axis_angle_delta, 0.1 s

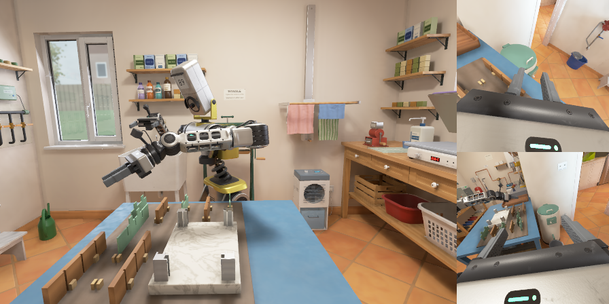R 327 -182 322, 57 81 -17, 82 -57 0, 110. L 559 436 209, 90 0 -43, 0 -100 0, 34. Base. Camera 611 1203 403, -50 -85 -17, -86 51 -2

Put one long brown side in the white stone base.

right position: 0.0 0.0 0.0
left position: 1.2 2.2 -1.2; rotation: -0.02 0.13 0.99 9.6
base: 0.0 0.0 0.0
